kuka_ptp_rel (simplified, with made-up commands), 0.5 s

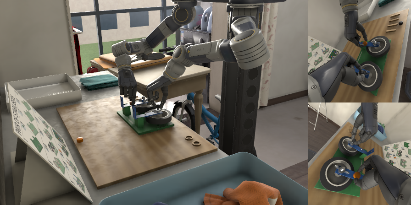R joints 44 52 -82 95 73 -69 -38, 442 -60 84, 1 -2 -100, 18 98 -2, 11, tips 15 28 124, 15 62 125, 7 45 62, -10 43 56, -22 42 51. L joints 48 80 -115 122 38 -50 53, 383 73 99, 1 2 -100, -76 64 1, 5, tips 15 -32 124, 16 -59 125, 7 -44 66, -10 -42 58, -21 -40 53. Torso joints 601. Base. Camera 876 1076 555, -40 -84 -37, -90 44 -3

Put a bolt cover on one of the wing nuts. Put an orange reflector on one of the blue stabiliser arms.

R: PTP_REL {A1 -0.02, A2 0.49, A3 0.51, A4 0.64, A5 0.31, A6 -0.63, A7 0.60}
R: GRIP(18.8)
R: SET_thumb({thumb_x -0.6, thumb_y -12.1, thumb_z 1.6})
R: SET_index({index_x -0.6, index_y 11.0, index_z 1.3})
R: SET_middle({middle_x 0.0, middle_y -0.6, middle_z 2.5})
R: SET_ring({ring_x 0.1, ring_y -1.1, ring_z 2.1})
R: SET_little({little_x -0.6, little_y 0.3, little_z 1.5})
L: PTP_REL {A1 -0.14, A2 1.93, A3 2.12, A4 1.24, A5 2.84, A6 -0.96, A7 -0.30}
L: GRIP(10.2)
L: SET_thumb({thumb_x -0.2, thumb_y 6.5, thumb_z 0.8})
L: SET_index({index_x -1.2, index_y -7.0, index_z 0.8})
L: SET_middle({middle_x 0.1, middle_y 0.0, middle_z 0.9})
L: SET_ring({ring_x -0.5, ring_y 1.1, ring_z 1.1})
L: SET_little({little_x -0.5, little_y 0.0, little_z 1.4})
